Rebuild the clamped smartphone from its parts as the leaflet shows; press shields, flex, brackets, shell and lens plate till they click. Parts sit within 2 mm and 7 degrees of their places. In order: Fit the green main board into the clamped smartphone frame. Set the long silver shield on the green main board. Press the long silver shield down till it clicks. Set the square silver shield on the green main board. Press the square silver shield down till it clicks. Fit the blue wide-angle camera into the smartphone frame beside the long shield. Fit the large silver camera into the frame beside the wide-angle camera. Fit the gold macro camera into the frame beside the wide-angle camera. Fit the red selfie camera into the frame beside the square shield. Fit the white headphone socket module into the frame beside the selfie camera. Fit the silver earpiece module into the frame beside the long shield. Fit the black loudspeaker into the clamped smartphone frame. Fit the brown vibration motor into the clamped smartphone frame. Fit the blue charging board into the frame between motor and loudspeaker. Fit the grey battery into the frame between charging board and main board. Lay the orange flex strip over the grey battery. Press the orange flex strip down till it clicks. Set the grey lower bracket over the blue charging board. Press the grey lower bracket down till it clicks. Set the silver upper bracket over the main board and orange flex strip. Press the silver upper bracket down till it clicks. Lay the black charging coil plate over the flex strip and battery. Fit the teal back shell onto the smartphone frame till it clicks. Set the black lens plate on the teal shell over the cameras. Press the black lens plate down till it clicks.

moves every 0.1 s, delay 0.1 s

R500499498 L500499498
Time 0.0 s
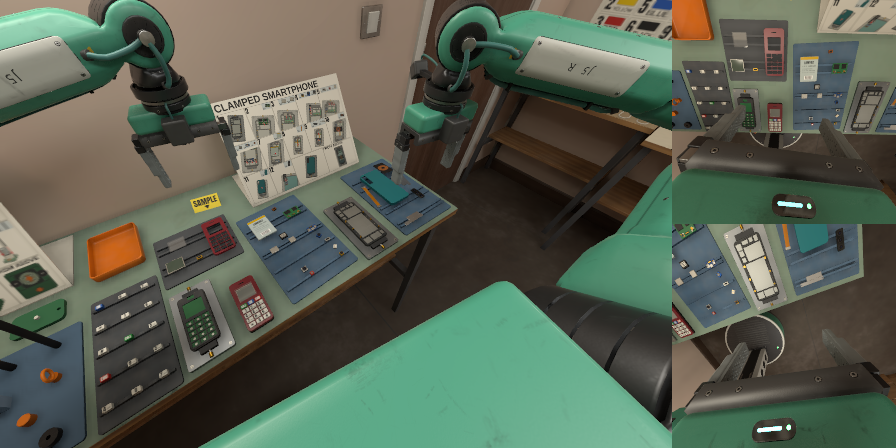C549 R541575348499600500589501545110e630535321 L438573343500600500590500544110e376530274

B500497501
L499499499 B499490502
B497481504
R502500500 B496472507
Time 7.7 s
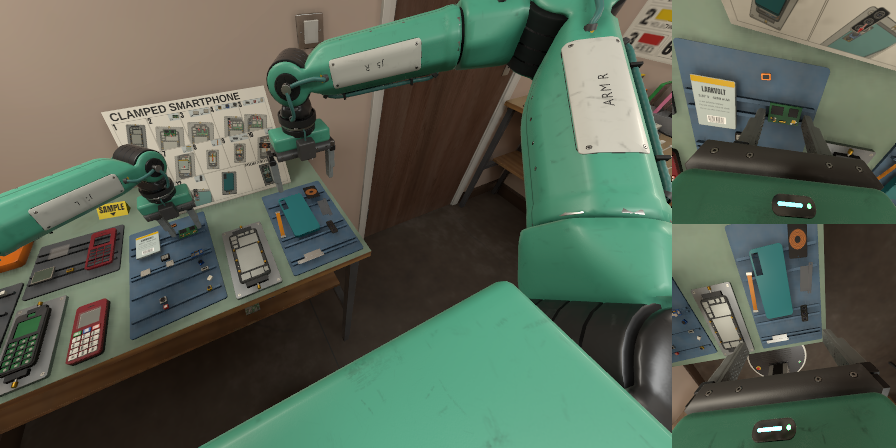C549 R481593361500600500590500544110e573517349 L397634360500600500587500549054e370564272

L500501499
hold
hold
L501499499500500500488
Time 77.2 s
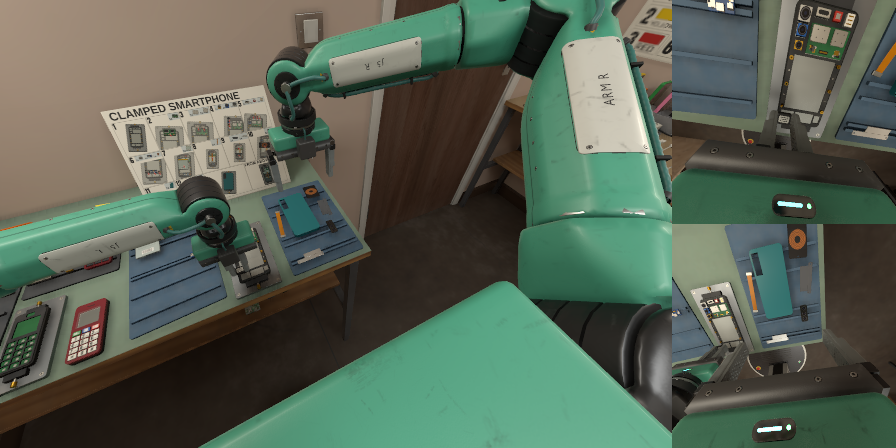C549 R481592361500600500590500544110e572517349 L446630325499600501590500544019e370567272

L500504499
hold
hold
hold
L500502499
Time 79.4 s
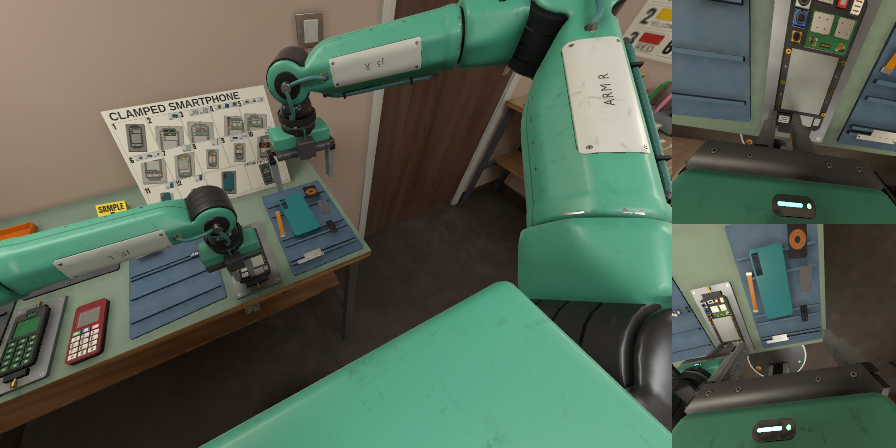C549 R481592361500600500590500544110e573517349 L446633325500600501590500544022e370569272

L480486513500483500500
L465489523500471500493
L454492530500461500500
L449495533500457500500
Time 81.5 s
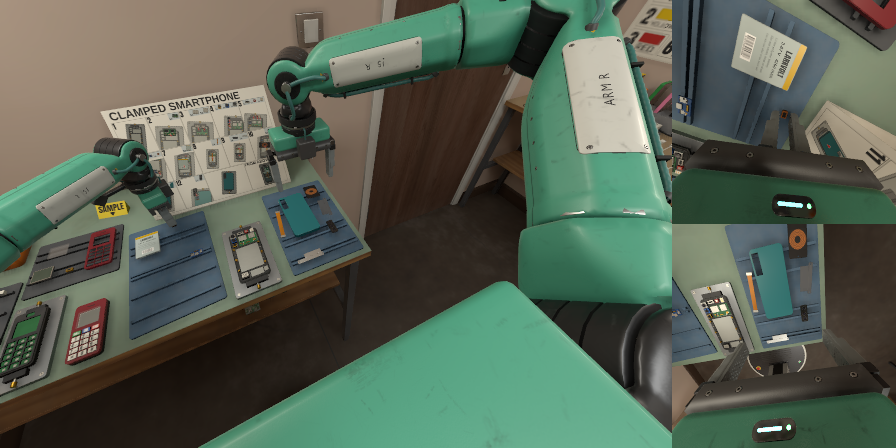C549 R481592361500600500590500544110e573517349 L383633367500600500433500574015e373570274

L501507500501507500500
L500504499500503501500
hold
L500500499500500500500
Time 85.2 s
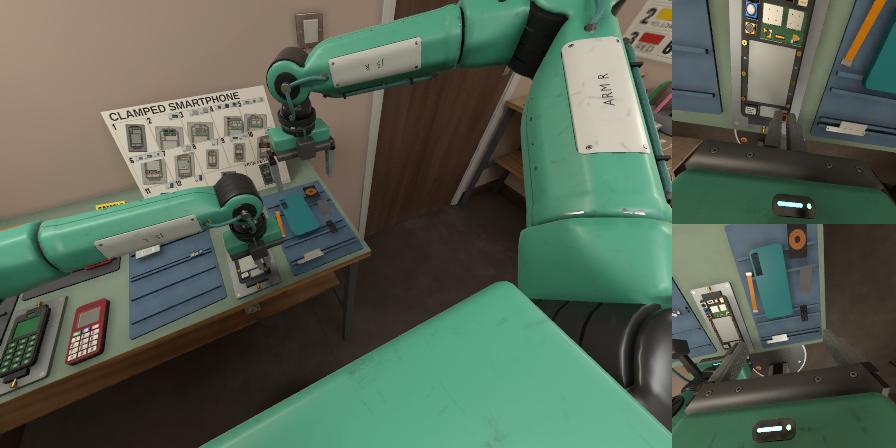C549 R481592361500600500590500544110e573517349 L457631330500600500590500544008e379569280

hold
hold
L500502499
L500504499
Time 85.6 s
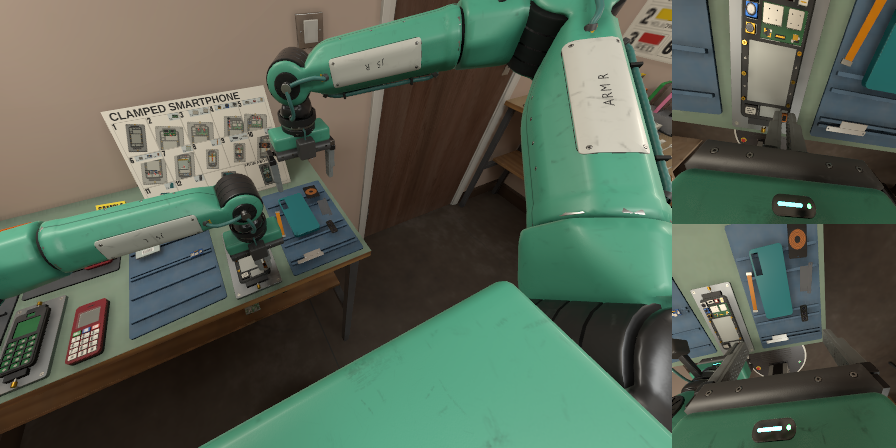C549 R481592361500600500590500544110e573517349 L457631330500600500590500544008e379569280

L500504499
L500503499
L500503499
L500503499
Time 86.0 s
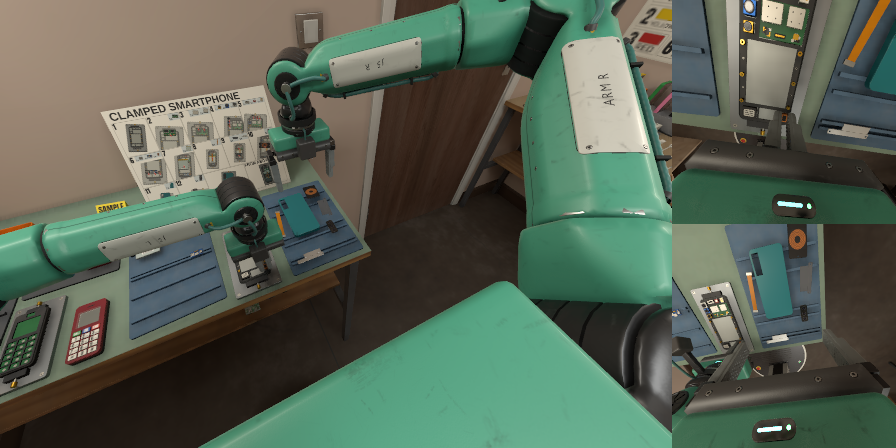C549 R481592361500600500590500544110e573517349 L457633330500600500590500544008e379570280

L500502499
hold
L500500499
hold
hold
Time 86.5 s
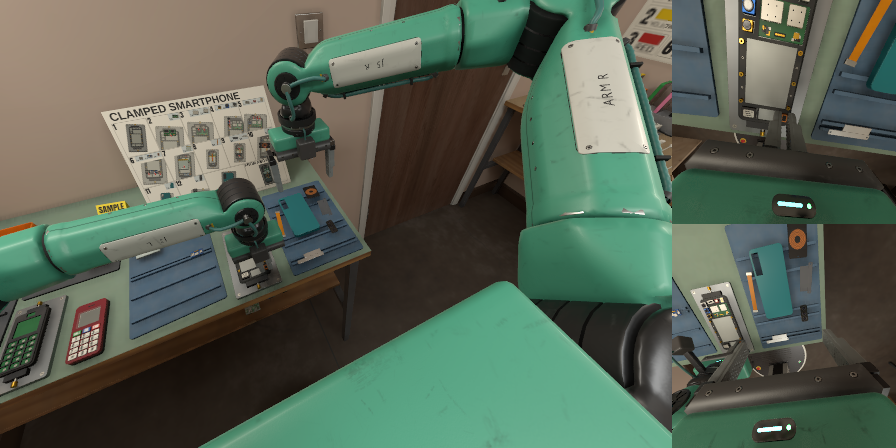C549 R481592361500600500590500544110e573517349 L457633330500600500590500544008e379570281

L500500499500500500510
L500500499500500500503
L500496499
L500489499
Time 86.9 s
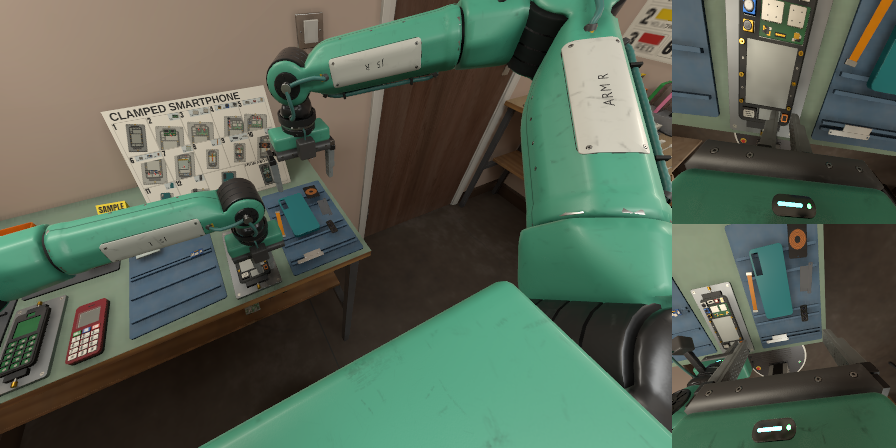C549 R481592361500600500590500544110e573517349 L457633330500600500590500544011e379570281

L492484501501493500500
L478484504501479500500
L465488508500466500513
L456492510500458499500
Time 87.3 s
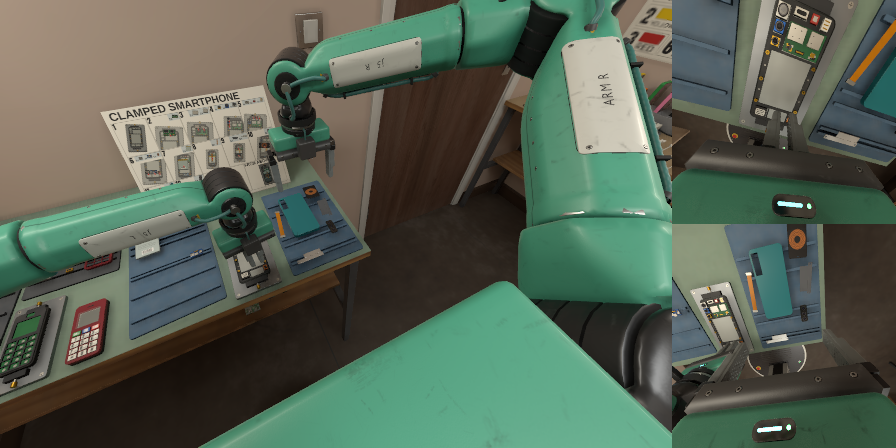C549 R481592361500600500590500544110e572517349 L451627332500600501578500562011e376568278

L452495511500454500500
L451498511500453500500
L452500511500453500500
L452503511500453500500e486501483
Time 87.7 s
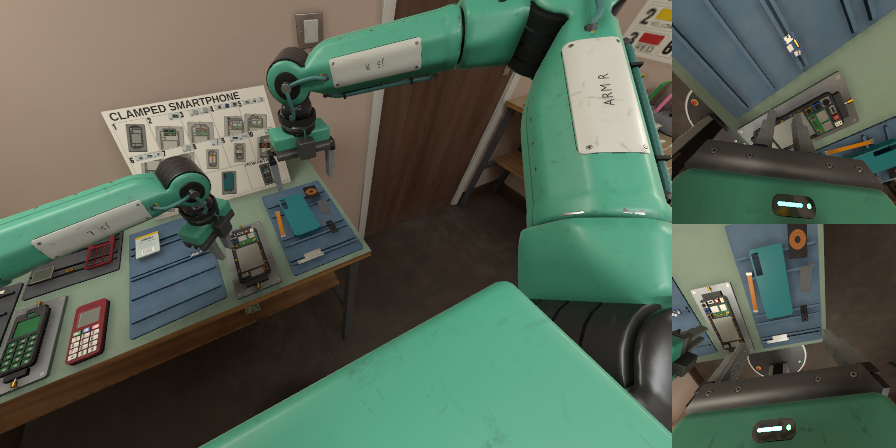C549 R481592361500600500590500544110e573517349 L427626338500600500510500599024e366568268

L454506510500456501500e489501486
L460509509500462501500e492503489
L473510506501473500500
L488511502501488500500
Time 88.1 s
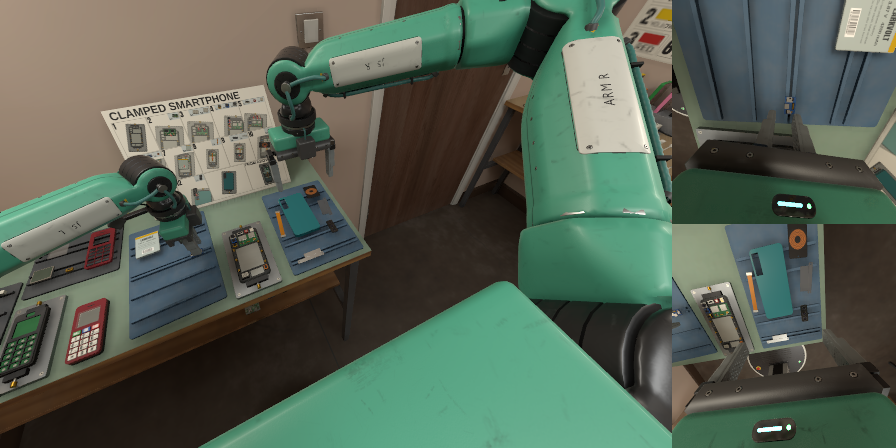C549 R481592361500600500590500544110e573517349 L410630342500600500455500589024e362568262

L498508499
L501503499
hold
hold
hold
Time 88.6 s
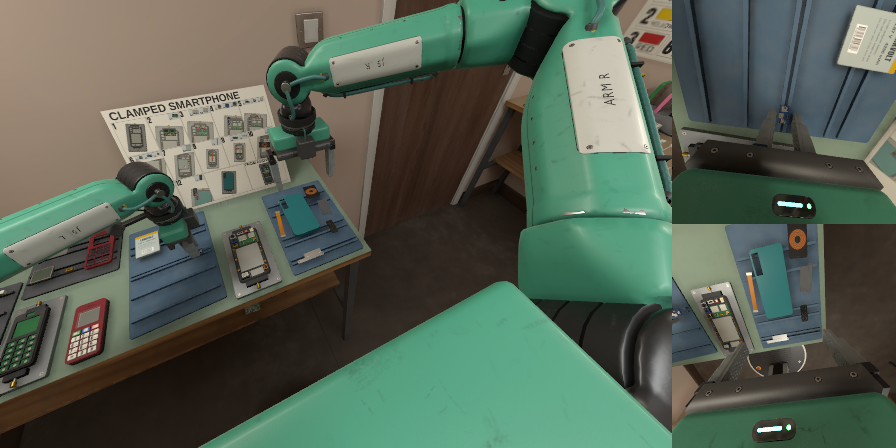C549 R481592361500600500590500544110e573517349 L410632342500600501453499588024e362569262

L501502500500498500500
L501504500500496500500
L501505500
L500504499
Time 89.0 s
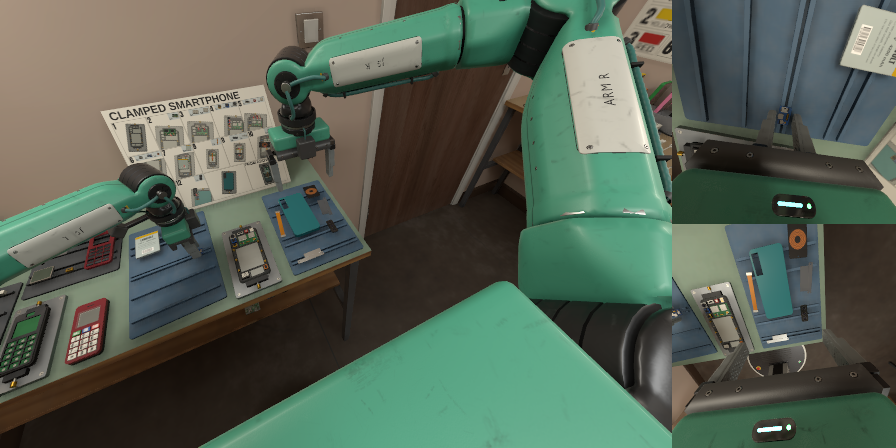C549 R481592361500600500590500544110e573517349 L410633342500600501450500587024e362570262

hold
hold
L501499499500500500488
hold
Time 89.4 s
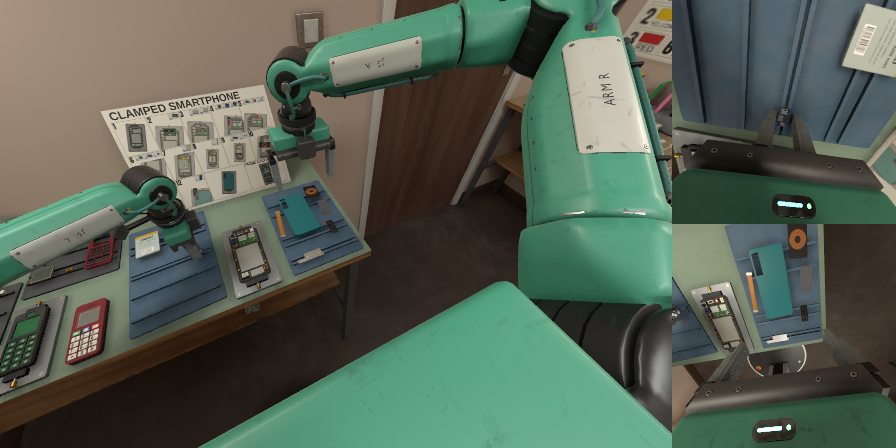C549 R481592361500600500590500544110e573517349 L410634342500600501450500587017e362571262

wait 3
L500500499
L500502499
hold
hold
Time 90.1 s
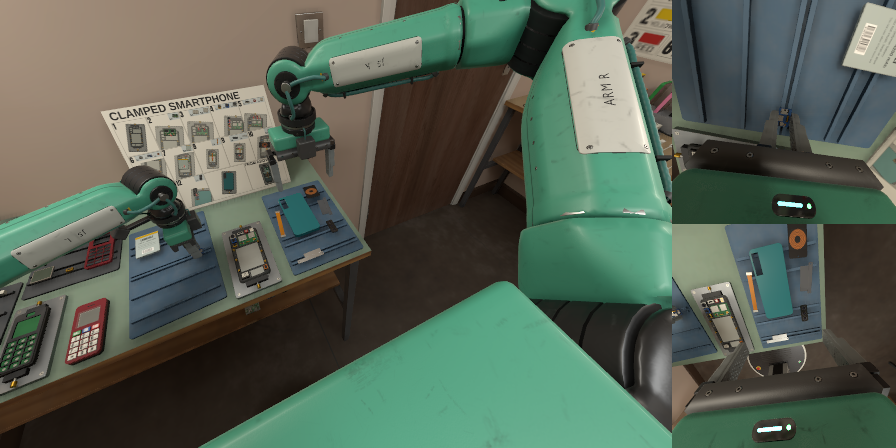C549 R481592361500600500590500544110e573517349 L410634343500600501450500587017e362571262

hold
L500492499
L503484498
L517481494
L534484488500501500500
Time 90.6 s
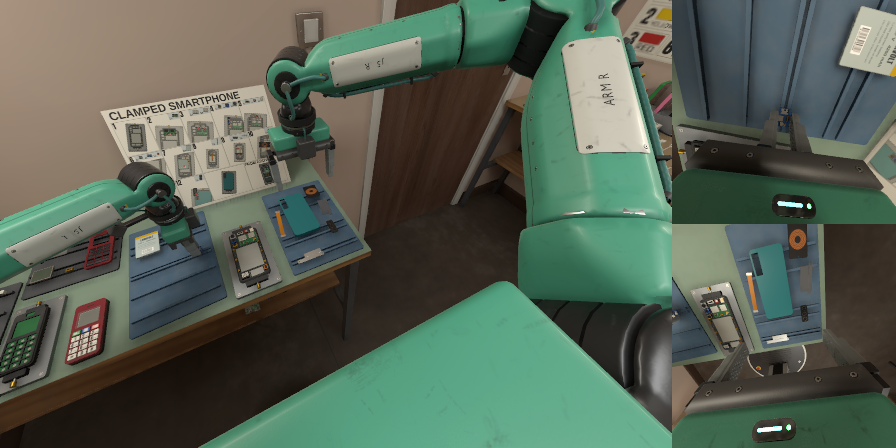C549 R481592361500600500590500544110e573517349 L411630342500600501450500587017e363569263

L547488483500503501500
L554493481500503500500
L557497480500502500500
L556500479499502500500
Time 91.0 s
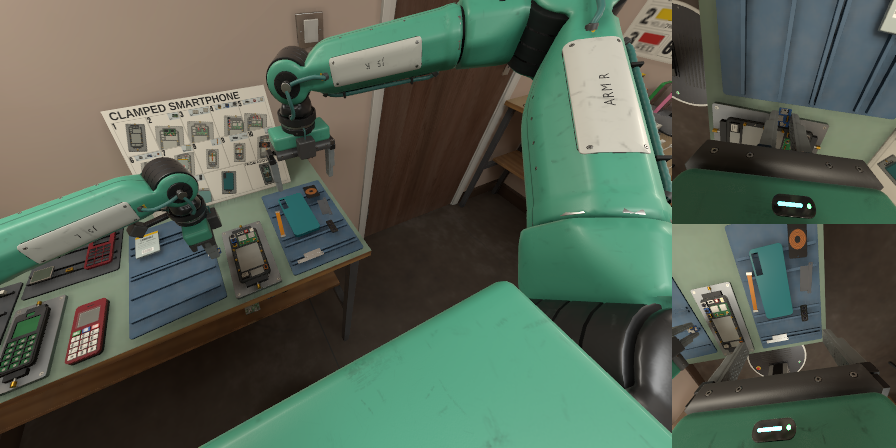C549 R481592361500600500590500544110e573517349 L432626335500600501453499588017e368568270

L550504481499503500500
L540508486500502499500
L522509492
L506507496
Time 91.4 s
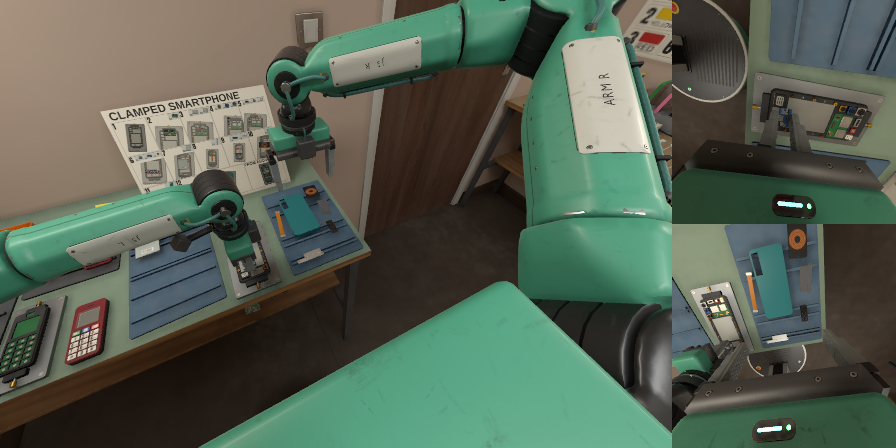C549 R481592361500600500590500544110e572517349 L451628328499600500456500590017e374571276

L500504498
hold
hold
hold
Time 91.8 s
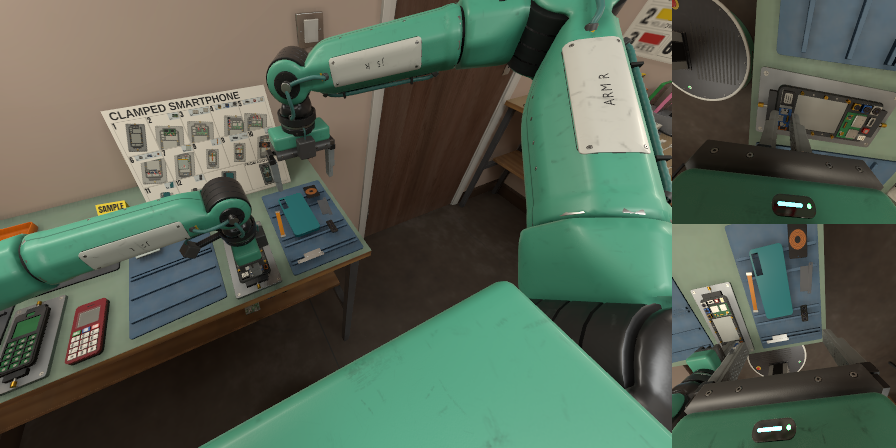C549 R481592361500600500590500544110e573517349 L452631328500600500456500590017e375572276

L500502500
L500504500
L500504499
L499503499
L499503499
